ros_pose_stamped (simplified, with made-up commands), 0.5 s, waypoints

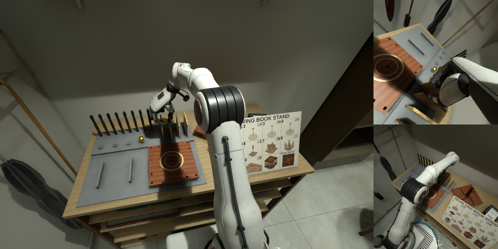R 703 129 983, 12 -12 -99, -6 99 -13, 22, tips 21 45 177, 34 88 178, 9 88 178, -14 57 94, -30 56 84. Base. Camera 24 141 1568, 72 -14 -67, -19 -98 0
pose: {position: {x: 0.7032, y: 0.1294, z: 0.9834}, orientation: {x: -0.035, y: 0.996, z: -0.062, w: 0.057}}
gripper: {position: 0.0218}
thumb: {thumb_x: 0.0209, thumb_y: 0.0451, thumb_z: 0.1766}
index: {index_x: 0.0336, index_y: 0.0881, index_z: 0.1778}
middle: {middle_x: 0.0088, middle_y: 0.0883, middle_z: 0.1779}
ring: {ring_x: -0.0141, ring_y: 0.0569, ring_z: 0.0938}
little: {little_x: -0.0304, little_y: 0.0557, little_z: 0.0845}
base: {forward: 0.0000, left: 0.0000, turn_left: 0.000}

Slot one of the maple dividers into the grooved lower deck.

pose: {position: {x: 0.7118, y: 0.1522, z: 0.9794}, orientation: {x: -0.005, y: 0.996, z: 0.000, w: 0.087}}
gripper: {position: 0.0216}
thumb: {thumb_x: 0.0212, thumb_y: 0.0454, thumb_z: 0.1761}
index: {index_x: 0.0333, index_y: 0.0874, index_z: 0.1777}
middle: {middle_x: 0.0088, middle_y: 0.0882, middle_z: 0.1777}
ring: {ring_x: -0.0144, ring_y: 0.0570, ring_z: 0.0940}
little: {little_x: -0.0298, little_y: 0.0557, little_z: 0.0842}
base: {forward: -0.0002, left: 0.0000, turn_left: 0.000}
